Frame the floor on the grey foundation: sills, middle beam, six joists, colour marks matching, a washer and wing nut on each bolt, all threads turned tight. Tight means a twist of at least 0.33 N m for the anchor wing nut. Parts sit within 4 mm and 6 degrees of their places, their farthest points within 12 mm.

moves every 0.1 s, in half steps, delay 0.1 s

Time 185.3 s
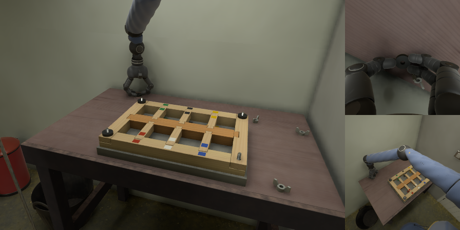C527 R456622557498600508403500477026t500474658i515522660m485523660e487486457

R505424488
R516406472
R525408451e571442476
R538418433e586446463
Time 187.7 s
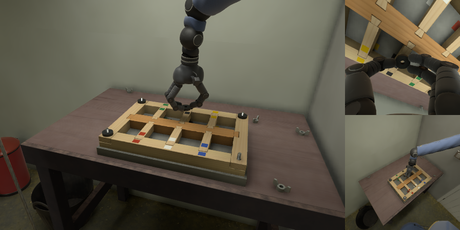C527 R517595455498600509403500477026t500474658i515522660m485522660e571461370

R555498400
R557496402
R555496400
R554496404
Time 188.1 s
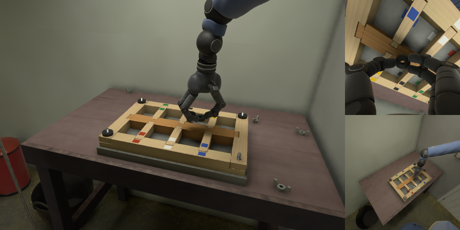C527 R529595435498600509403500477026t500474658i515522660m485522660e576460346

R552498409t500505499i500495497
R548500414
R547500418
R541500427
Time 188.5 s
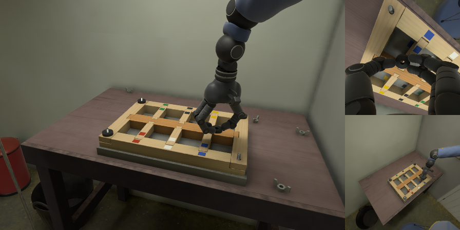C527 R540595416498600508403500477026t500473659i515522659m485522660e577458322

R536502434
R530506442e489498436
R525506451e491500448
R516508466e493502467
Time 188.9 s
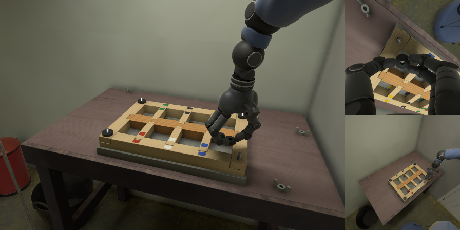C527 R548597403498600508403500477026t500473659i515522659m485522660e575457306

R509508480
R504504492
Rt500504498i500497498m500497498
hold
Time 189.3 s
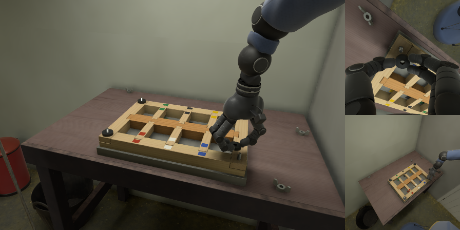C527 R550599399498600508403500477026t500473659i515522659m485522660e574457302

R497496497
Rm500496499
R501496489
R504496483500500497500
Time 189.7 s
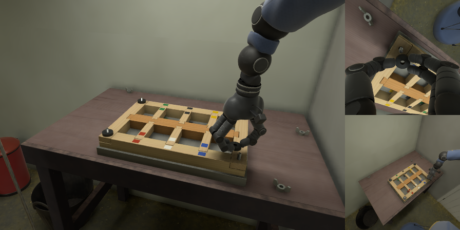C527 R550598399498600508403500477027t500473659i515522659m485522660e574457302

R508498475
R508498472500500497500
R505500478500500497500
R501502489
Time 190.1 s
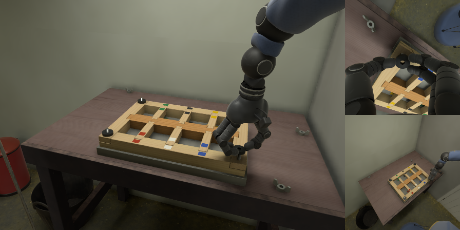C527 R553599394500600508403502477026t500473659i515522659m485522660e573456297

R499506498i500496498m500496498
R498510501t500505498i500495498m500495498
R497516500
R497520497
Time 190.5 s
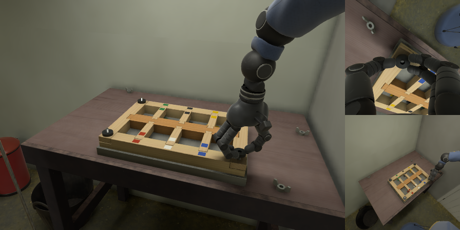C527 R553601394501600508403503477026t500473659i515522659m485522660e573456298

R497518497t500506498i500494498m500494498
R497512497
Ri500495498m500495498
Rt500505498i500496498m500496498
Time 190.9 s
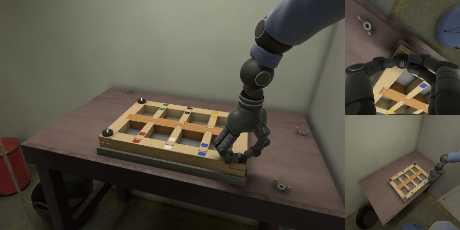C527 R553605394501600508403503477026t500473659i515522660m485522660e574456300

R497498500
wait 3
R497496497t500502499i500498499m500498499
Rt500500501i500499500m500499500
Rt500498500i500502500m500501500
R497494500t500497500i500503500m500503500
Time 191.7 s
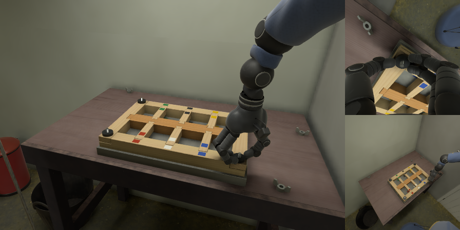C527 R553605394501600508403503477027t500473659i515522660m485522660e574456300

R497486500t500496500i500505500m500504500
R500476497t500493500i500509500m500509500
R509464495500496500500i500509500m500510500
R522456489499490498500t500503499i500501500m500501499e491500466
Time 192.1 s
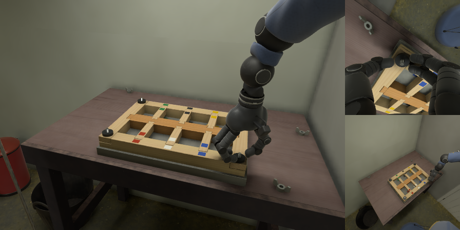C527 R553603394501600508403503477036t500468660i515527660m485527660e573456299

R544466482496480498500t500504498i500501500m500499499e492502468
R565480475494470499500t500500499i500497500m500496500e493502475
R575492472494464499500t500505500i500495500m500495500
R575500472493464498500t500496500i500504500m500505500
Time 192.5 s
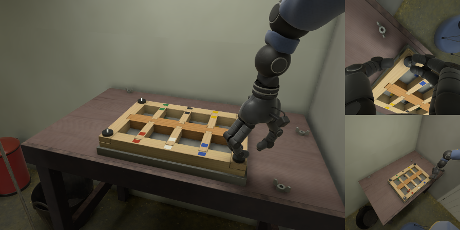C527 R562597390500600506407503463038t500469658i515530660m485529660e572456292

R572512472493466498500t500496500m500506500
R568524475494470499500
R553542480496476498500
R539554484497482497500t500502500i500496500m500495500
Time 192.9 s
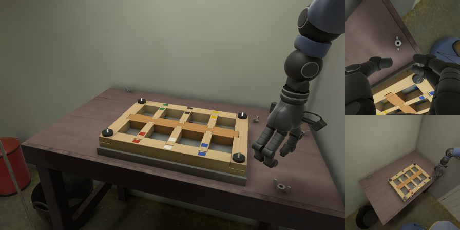C527 R578599385499600502419501442045t500465658i515533660m485533660e572454292

R521552491499488498500t500509500m500495500e507508533
R511546494i500495500m500495500e507512531
R503532497t500505500i500495500m500495500
R499518496t500502500i500495500m500495500
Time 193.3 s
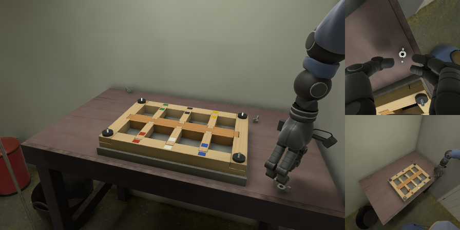C527 R584611383499600500425500434035t500472658i515530660m485529660e573456298

R497506497t500498500i500499500m500499500
Rt500501499i500499499m500499499
Rt500498500i500499500m500499500
Rt500501500i500498500m500497500
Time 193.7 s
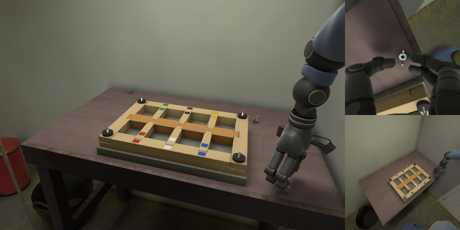C527 R584614383500600500425500434030t500473658i515526659m485526660e574456300

Rt500501501m500499501
Rt500503500m500499500
R497496500t500500501i500501500
Rt500501500i500500501m500501500
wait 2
R497504500500498500500
R497514500
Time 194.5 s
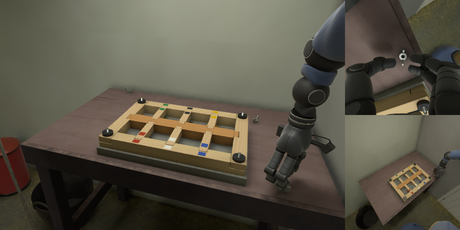C527 R584614383500600500425500434028t500474658i515525660m485525660e574456300

R497524500500498500500
R499528498
R497528497
R497524497t500504500i500495500m500496500
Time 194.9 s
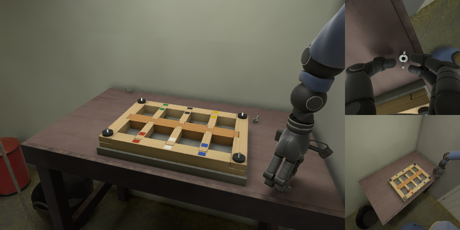C527 R584619383500600500426500433028t500474658i515525660m485525660e574457304

R499518498m500495500
R499514498t500504500i500495500m500495500
Rt500503500i500494500m500495500
R496500498t500503500i500495500m500495500
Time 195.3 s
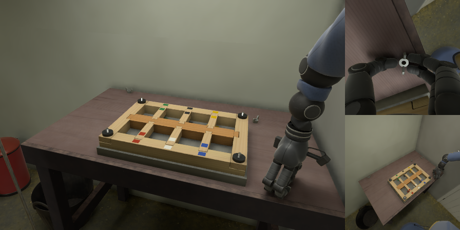C527 R584624383500600500426500433020t500478658i515520660m485521660e575458308

Ri500495500m500495500
Rt500498500i500500499m500495500
Rm500495500
R497500500t500499500i500499500m500500499
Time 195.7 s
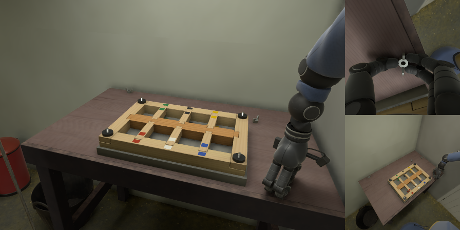C527 R584624383500600500426500433014t500480659i515517660m485516660e575458308

Rt500504499i500497499m500499499
Rt500507497i500494498m500497498
Rt500509496i500493497m500494497
hold
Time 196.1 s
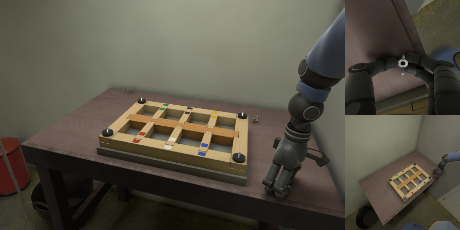C527 R584624383500600500426500433013t500480658i515516660m485514659e575458308

R499496498i500492497
R499488498t500507498m500495498
R497476500
R494452499
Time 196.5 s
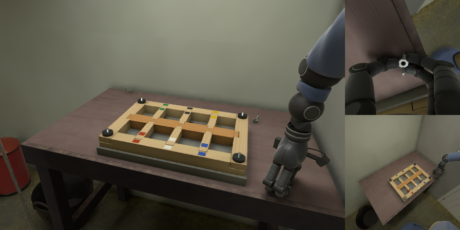C527 R584623383500600500426500433011t500481657i515516660m485514659e575458308

R493430498
R487410497e487494446
R474400500e487498443
R454406504
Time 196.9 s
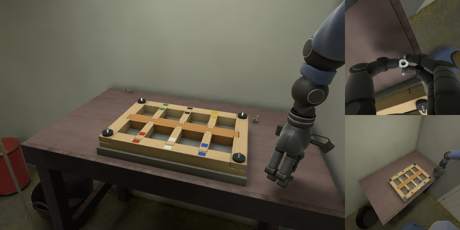C527 R583611383500600500426500433011t500481658i515516660m485514659e573455298

R433424503
R420456506
R415484507
R425504507498502501500
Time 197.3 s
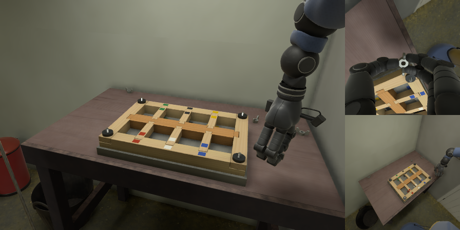C527 R571596384500600501425501433011t500481658i515516660m485514659e571454290

R443508503e504506515
R464510501
R480510501i500492495
R490506498500500500500
